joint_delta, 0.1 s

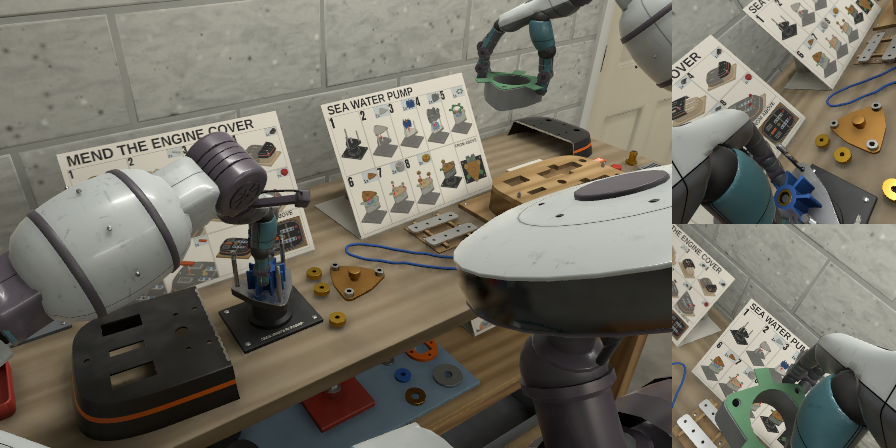R joints 137 60 -57 90 91 -93 6, 751 -390 344, 3 2 -100, 91 42 4, 96, tips 21 1 153, 30 117 155, 6 118 154. L joints 135 56 -81 124 77 -75 48, 675 136 115, -1 1 -100, -92 38 1, 17, tips 21 -31 154, 23 -80 156, 9 -55 79. Torso joints 270. Camera -56 305 632, 80 -33 -51, -39 -92 -2

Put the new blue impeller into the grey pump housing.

R501500500500500499500485t501512501i498493501m501495500 L500500500500500500500485t501490497i501509497m500500502
